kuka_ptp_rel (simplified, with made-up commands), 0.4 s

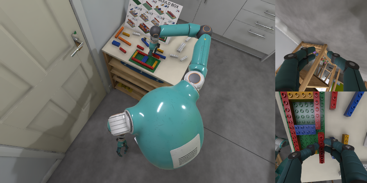R joints 119 77 -79 113 98 -88 121, 494 -218 830, 3 -5 -100, 53 -84 5, 10, tips 0 -13 145, 12 14 146, -12 14 146. L joints 48 16 -123 29 -78 50 -41, 7 320 234, -68 31 -66, 1 -90 -43, 30, tips 0 24 146, 12 -23 147, -12 -23 147. Torso joints 317. Base. Camera -109 263 1828, 35 -21 -91, -48 -88 2

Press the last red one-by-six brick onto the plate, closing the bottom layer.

R: PTP_REL {A1 -0.62, A2 -0.78, A3 -0.23, A4 0.04, A5 -0.77, A6 0.55, A7 1.36}
R: GRIP(0.0)
L: PTP_REL {A1 -0.03, A2 -0.03, A3 0.03, A4 -0.09, A5 0.02, A6 0.01, A7 -0.09}
L: GRIP(30.0)
